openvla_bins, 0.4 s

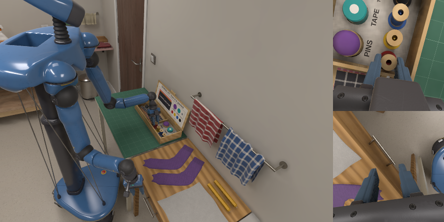R -156 444 1079, 16 78 60, -99 15 7, 40. L -88 97 1602, 13 95 29, -83 26 -49, 29. Base. Camera 1108, 10 -79 -60

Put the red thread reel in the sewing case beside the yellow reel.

128 128 128 128 128 128 109 128 130 130 128 128 128 63 128 128 128
